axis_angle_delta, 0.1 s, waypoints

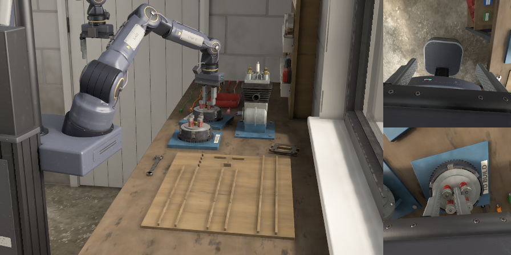R 594 -388 96, 0 0 -100, 21 98 0, 25. L 377 -20 291, 0 0 -100, 0 -100 0, 110. Base. Camera -1390 -1011 668, 90 31 -31, 33 -94 0

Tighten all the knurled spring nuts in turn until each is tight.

right position: 0.0 0.0 0.9; rotation: 0.79 0.60 0.16 0.1
left position: 0.0 0.0 0.0; rotation: -0.56 -0.83 0.03 0.1
base: 0.0 0.0 0.0
